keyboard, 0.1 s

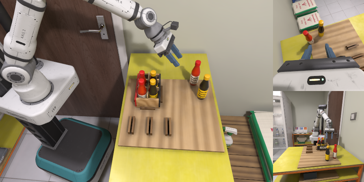R 139 559 630, 59 77 -22, -35 0 -94, 46. Base. Camera 1600, -6 77 64, 100 7 0

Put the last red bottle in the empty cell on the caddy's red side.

> d20 r1 w8 q1
